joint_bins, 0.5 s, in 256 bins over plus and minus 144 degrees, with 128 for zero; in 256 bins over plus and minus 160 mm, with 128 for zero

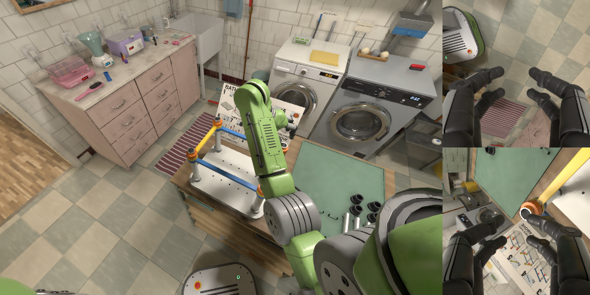R joints -6 -16 94 41 18 -147 -42, 506 -308 307, 7 -60 -79, 5 80 -60, 30, tips 19 -23 147, 18 23 146, -18 23 147, -18 -23 147. L joints 78 -25 88 46 52 -138 -130, 164 585 161, 0 0 -100, 26 97 0, 34, tips 18 25 146, 18 -25 146, -18 -25 147, -18 25 147. Torso joints 805. Base. Head -9 52. Camera 107 -11 805, 61 -10 -79, -16 -99 0

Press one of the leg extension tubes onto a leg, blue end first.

139 130 130 121 134 128 164 61 128 128 128 128 128 128 128 128 128 128 128 128 128 128 128 128 128 128 128 70 128 128 128 128 128 128 128 128 128 128 128 128 128 128 128 128 128 128
